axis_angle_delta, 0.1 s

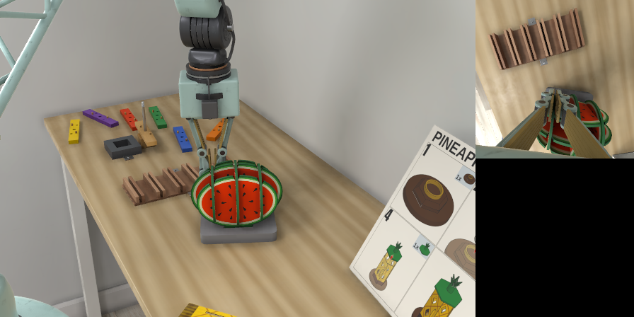R 610 -542 82, -1 0 -100, -40 -92 0, 4. Base. Camera -503 -76 737, 81 -38 -45, -44 -90 -2

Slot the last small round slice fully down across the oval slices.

position: 0.0 0.0 -0.1; gripper: 1.9
base: 0.0 0.0 0.0
